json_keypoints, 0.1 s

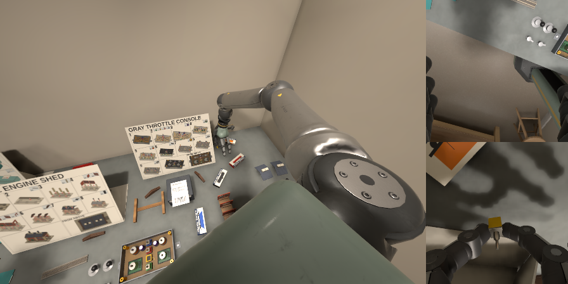R 577 -401 44, -8 22 -97, -100 -5 7, 9, tips 0 -15 144, 23 82 143, 0 11 146, -23 85 142. L 318 483 384, 0 0 -100, 0 -100 0, 126, tips 0 76 145, 23 -74 147, 0 -74 147, -23 -74 147. Base. Head -34 49. Camera 120 -44 740, 54 -37 -75, -57 -82 0
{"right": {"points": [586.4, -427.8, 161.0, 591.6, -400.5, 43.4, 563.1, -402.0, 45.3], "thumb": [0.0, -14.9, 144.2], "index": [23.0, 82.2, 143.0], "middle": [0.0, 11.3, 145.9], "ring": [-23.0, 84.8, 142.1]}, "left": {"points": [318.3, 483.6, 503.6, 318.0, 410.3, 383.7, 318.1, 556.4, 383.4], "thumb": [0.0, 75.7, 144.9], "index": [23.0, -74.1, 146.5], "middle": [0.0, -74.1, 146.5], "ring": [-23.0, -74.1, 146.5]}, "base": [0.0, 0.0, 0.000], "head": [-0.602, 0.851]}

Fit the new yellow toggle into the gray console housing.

{"right": {"points": [568.8, -432.3, 195.1, 571.5, -405.4, 77.8, 551.5, -405.0, 79.1], "thumb": [0.0, -4.1, 140.0], "index": [23.0, 77.2, 144.9], "middle": [0.0, -6.3, 137.6], "ring": [-23.0, 82.3, 143.9]}, "left": {"points": [317.8, 483.4, 503.7, 317.5, 410.2, 383.9, 317.6, 556.3, 383.6]}, "base": [0.1, 0.0, 0.000]}
